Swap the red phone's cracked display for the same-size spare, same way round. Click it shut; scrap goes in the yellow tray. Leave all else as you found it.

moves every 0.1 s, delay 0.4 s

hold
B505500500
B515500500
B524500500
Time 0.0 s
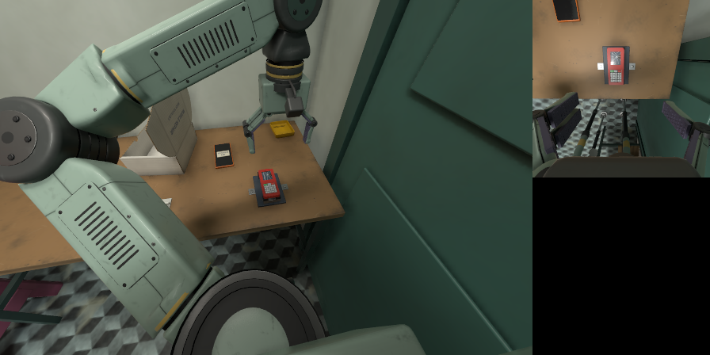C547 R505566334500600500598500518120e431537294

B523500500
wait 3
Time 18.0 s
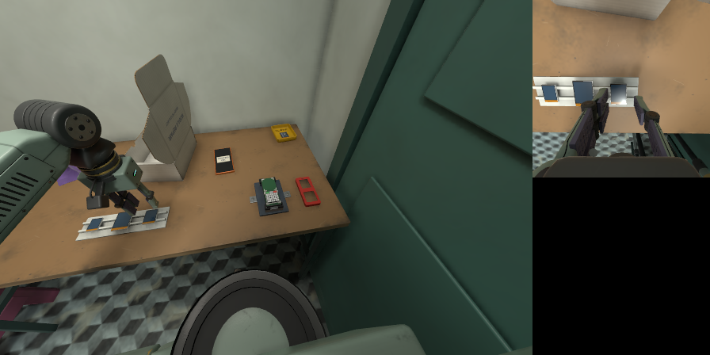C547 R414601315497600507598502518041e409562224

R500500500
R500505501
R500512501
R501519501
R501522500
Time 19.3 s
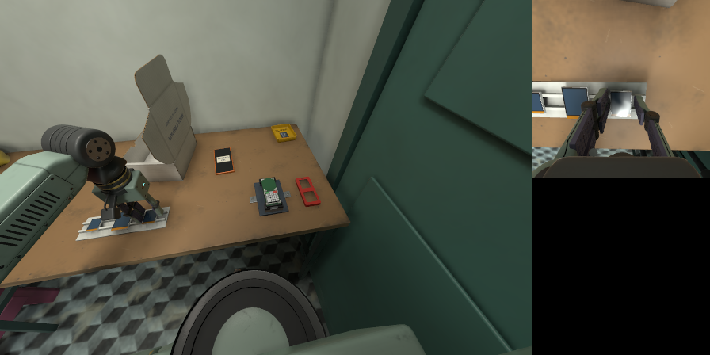C547 R414611316496600507598502518041e408567223

hold
R500501500501500500494
hold
hold
R500497501
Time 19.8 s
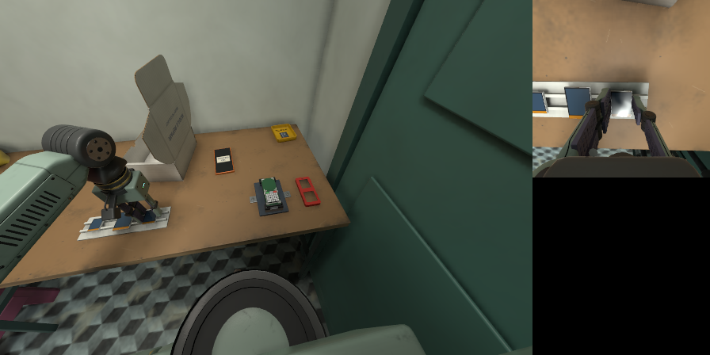C547 R414611316496600506598503518033e408567223

R500491501
R501478500
R505470499
R521472496
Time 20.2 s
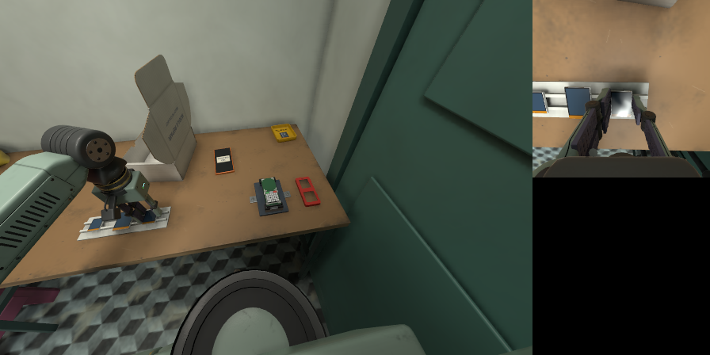C547 R414611316496600507598503518033e408567223

R538479494
R550489496
R553497501
R554501509e499484525
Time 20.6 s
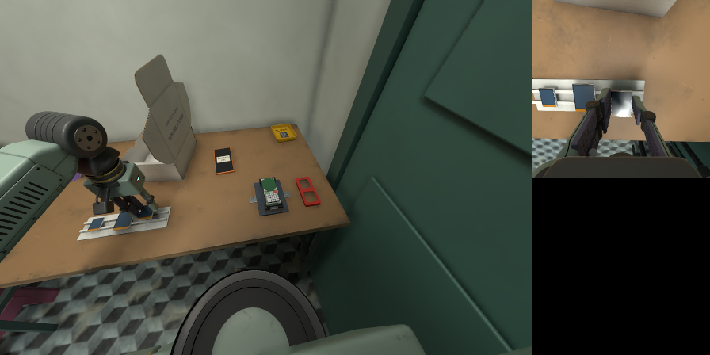C547 R416602315496600508598503518033e409561224

R553501516e500480535
R553500520
R552500522500500499500
R551500523
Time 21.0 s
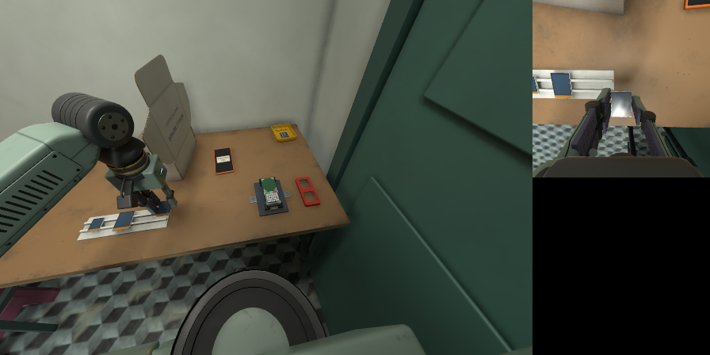C547 R437598315495600507598504518033e409555229

R552500524
R552500524e509496559
R552500524e512499560
R550501523e516502559
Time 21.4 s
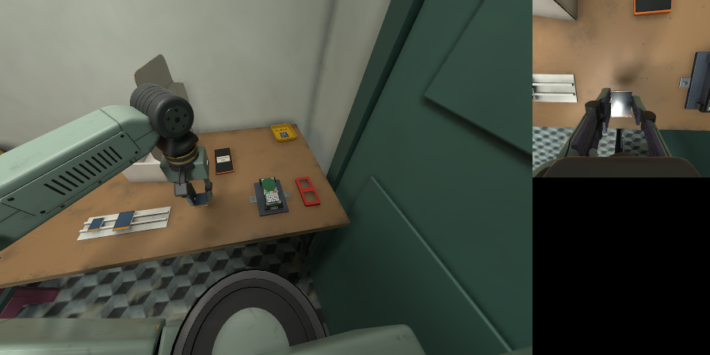C547 R459598323495600507598504518033e410547249

R551501523e520504560
R547504520e522502551
R541507518
R524512511
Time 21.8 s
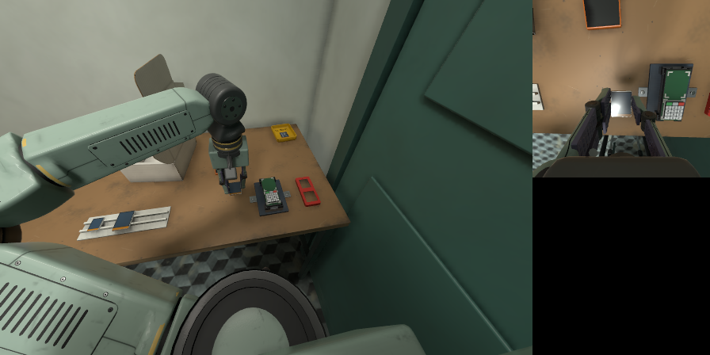C547 R480597333495600506598503518033e416544274

R509516504
R500513501
R499507500
R500502500500499500500
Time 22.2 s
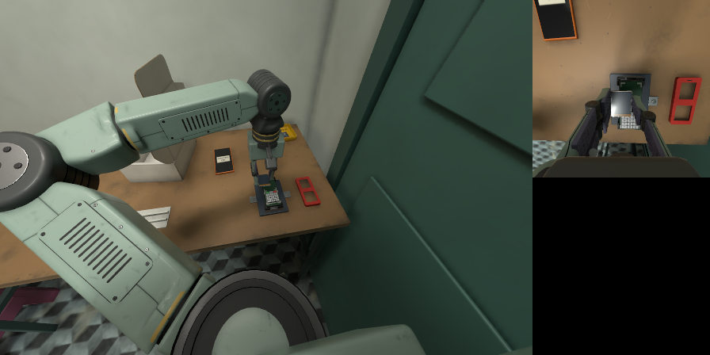C547 R499600341495600506598504518033e424545292

R500501500
hold
hold
hold
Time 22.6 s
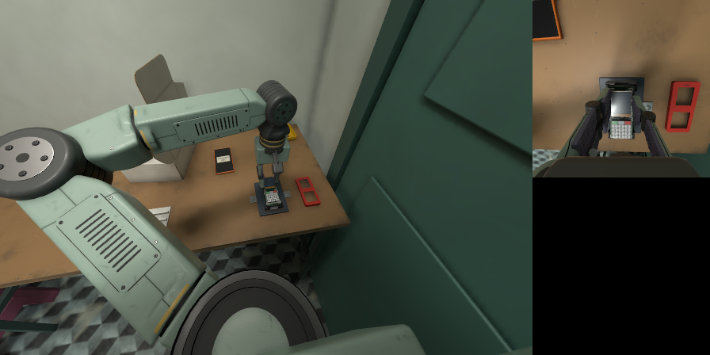C547 R500604342496600507598503518033e424546292

R499501500
R499502500
hold
R500502500
R500502499
R500502499
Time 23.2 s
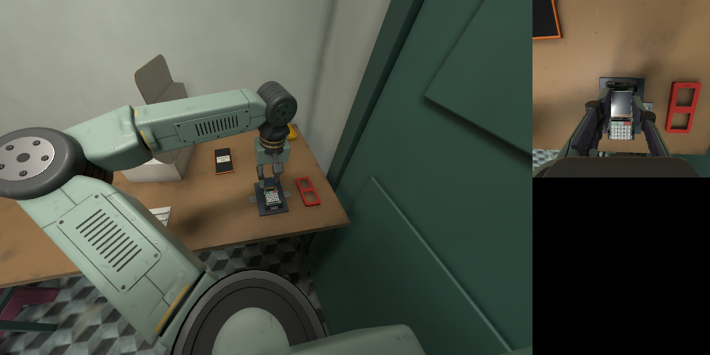C547 R499605342496600507598503519033e424546292

hold
hold
R500501500500500500510
R500501500500500500508
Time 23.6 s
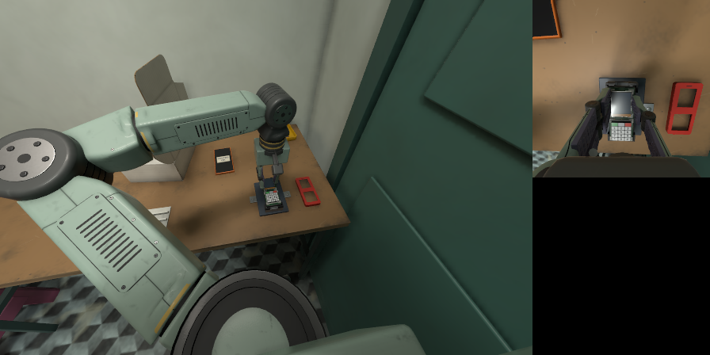C547 R499605342496600507598503519033e424547292

hold
hold
hold
hold
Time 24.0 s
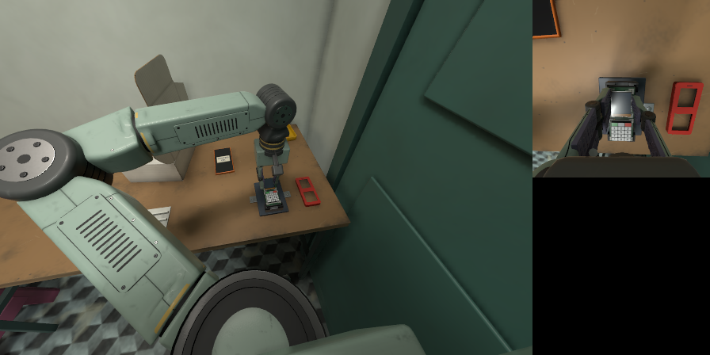C547 R499606342496600507598503519036e424547292

R500494500
R503487500500500500523
R517484499499500499500e510496512
R534486499498500499500e519505529
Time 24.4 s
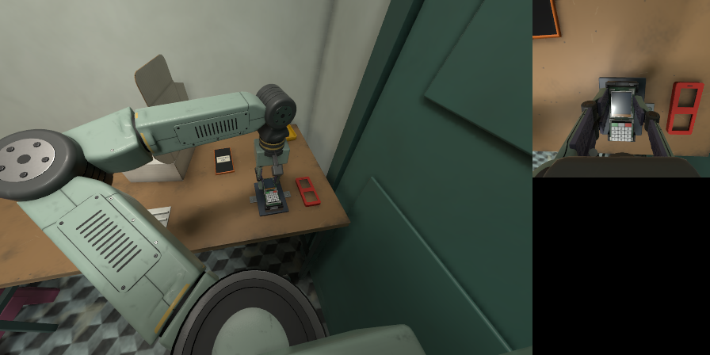C547 R499606342496600507598503519041e424547292

R547492498497500499500e528505538
R553497497497500498500e535498537
R553501497497500498500
R547503497497500498500
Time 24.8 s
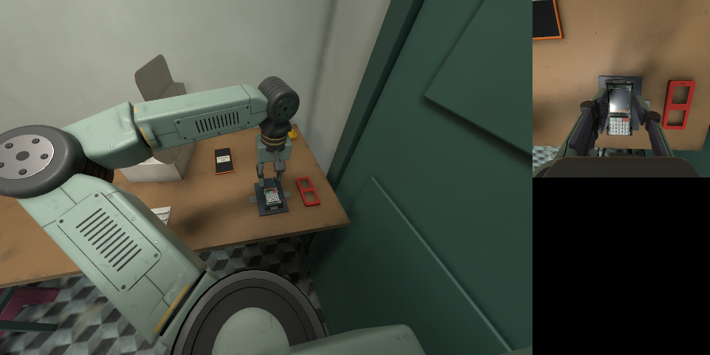C547 R504601341497600506598502519049e428547298

R531508499498500498500
R513511500
R503508500
hold
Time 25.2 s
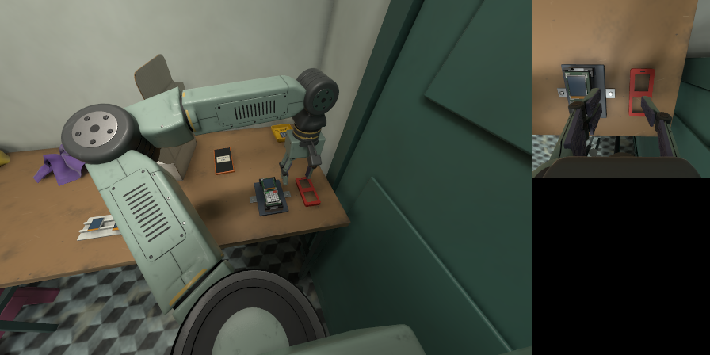C547 R526600340498600501598501519064e443545312

hold
hold
R500504500
R500509500
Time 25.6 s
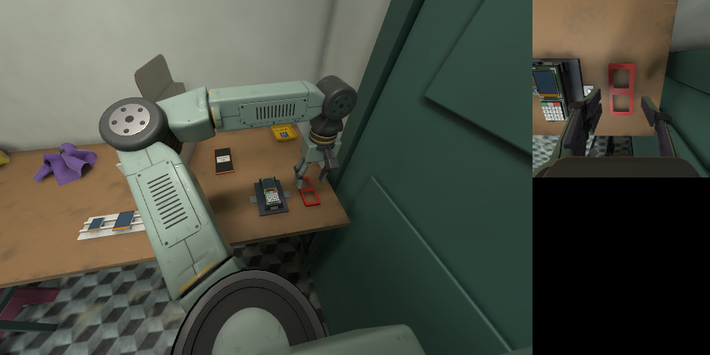C547 R532603340500600500598500519064e445546315

R500517500
R500522500
R500521500
R500515500
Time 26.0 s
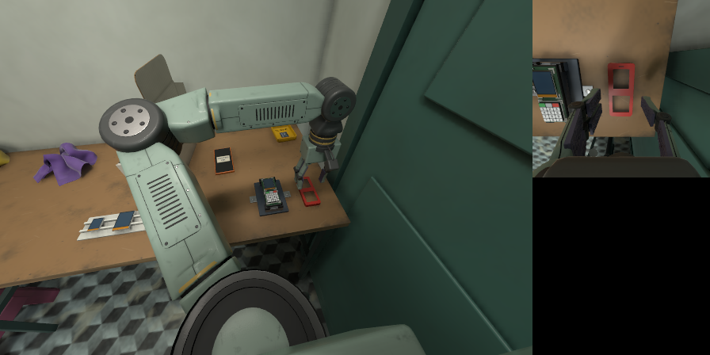C547 R532604340500600500598500519064e445547315

R500509500
R500506500
hold
hold
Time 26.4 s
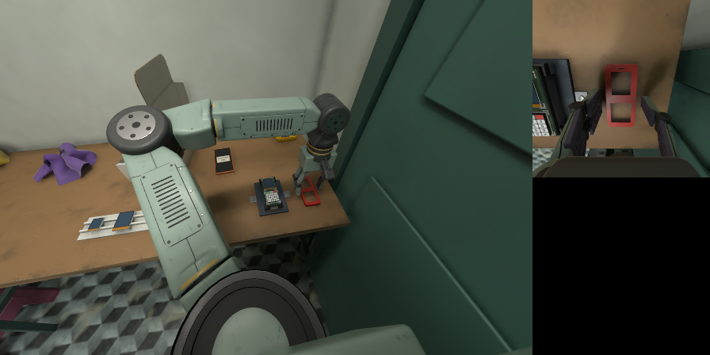C547 R532613340500600500598500519064e445551316

R500500500500500500476
hold
hold
hold
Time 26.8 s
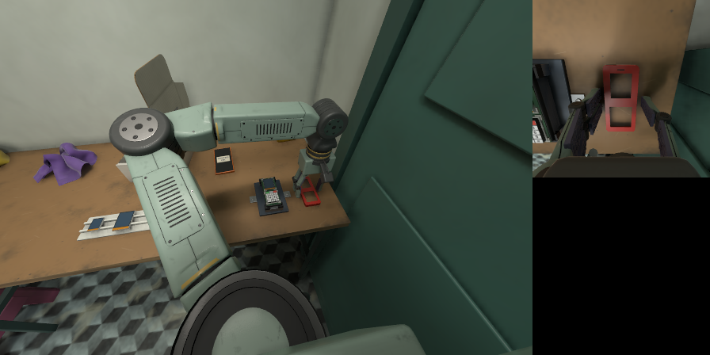C547 R532614340500600500598500519064e444551316

hold
hold
hold
hold
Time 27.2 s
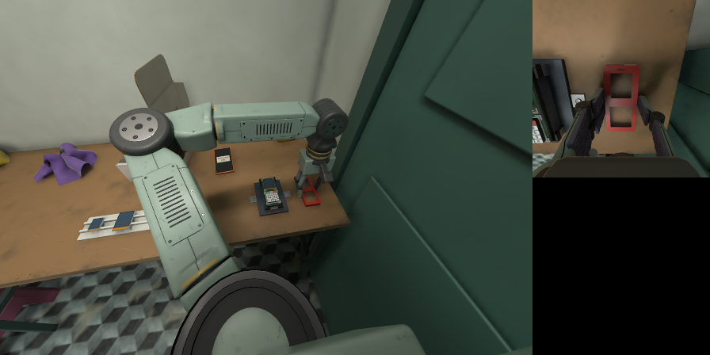C547 R532614340500600500598500519050e444551316

hold
hold
R500494500
R499488499
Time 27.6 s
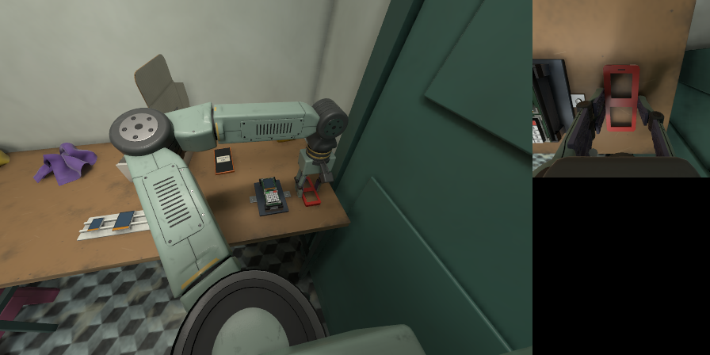C547 R532614340500600500598500519050e444551316

R496477499
R491469498
R479468496
R466472494
R456483492
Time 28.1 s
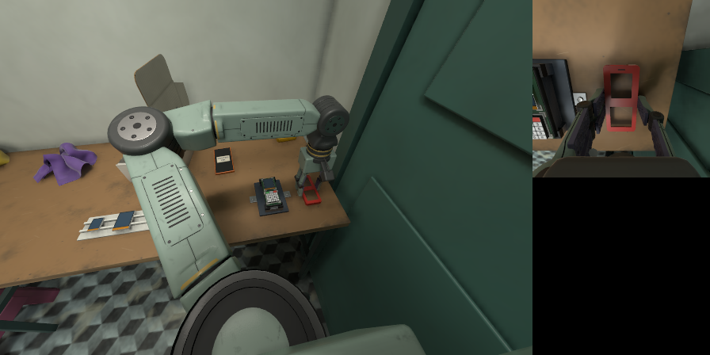C547 R531611340500600500598500519050e444549315

R452494491
R452501491
R457503492e471509467
R472509495
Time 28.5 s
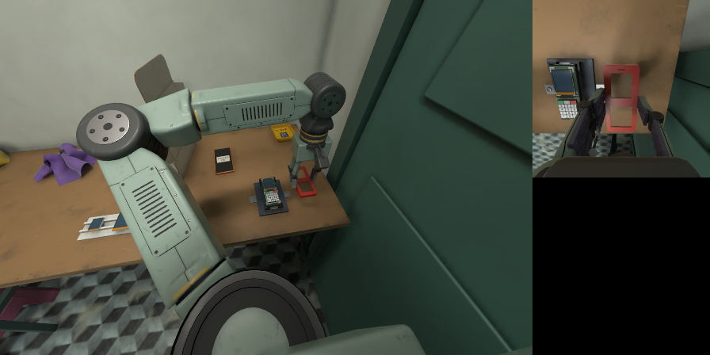C547 R521598338501600501598499519050e434547305

R488515498
R497514500
R500508500
hold
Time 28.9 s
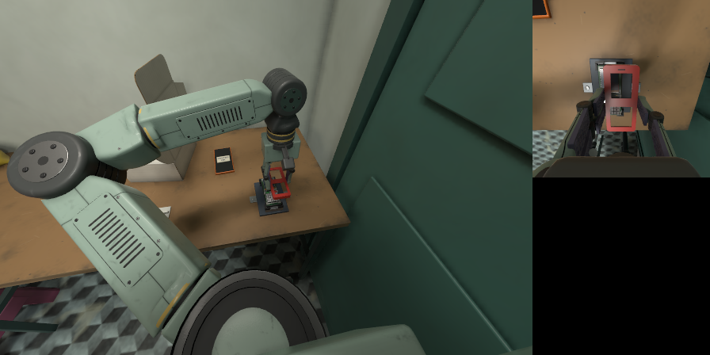C547 R502598334501600500598499519050e422551293

hold
hold
R500503500
R500505500500501500500
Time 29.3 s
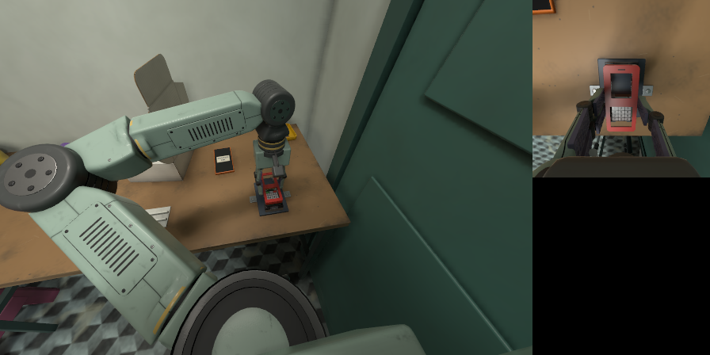C547 R501603334500600500598500519050e421553293

R500506500
R500505500
R500504500
R500504500
R500505500
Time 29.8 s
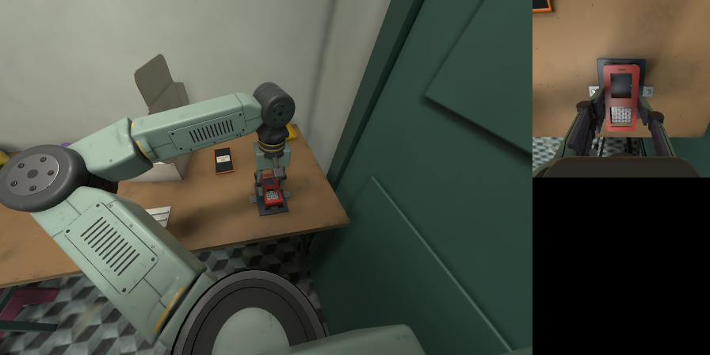C547 R501604334500600500598500518050e421554293

R500506500
R500507500
R500507500
R500508500
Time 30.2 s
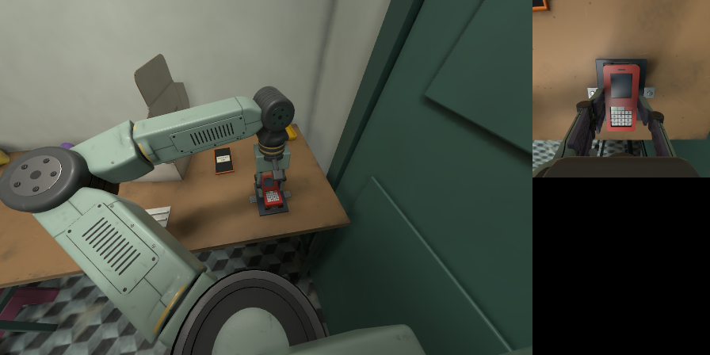C547 R501606334500600500598500518050e421555293

R500509500
hold
hold
R500506500
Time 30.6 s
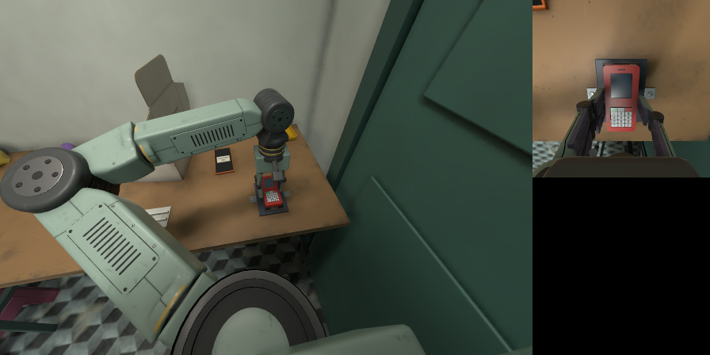C547 R501606335500600500598500518050e421555293

R500503500
R500501500
R500499500
hold
hold
R500499500500500500516
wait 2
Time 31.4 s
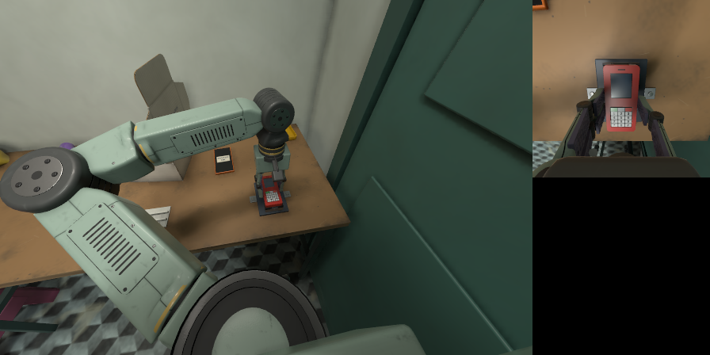C547 R501606334500600500598500518050e421555293

hold
hold
hold
R500497500
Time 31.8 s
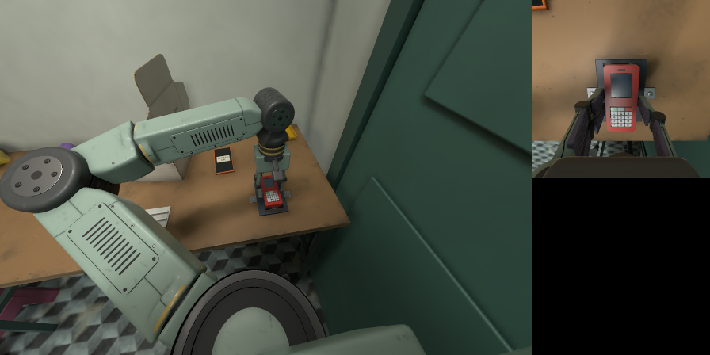C547 R501606334500600500598500518060e421554293

R500492500
R500482500
R500471500
R500463500
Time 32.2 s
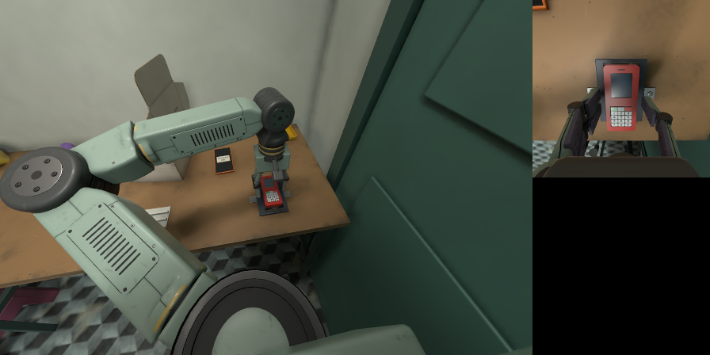C547 R501606334500600500598500518066e421554293

R500461499
R500467500
R500476500
R500488500
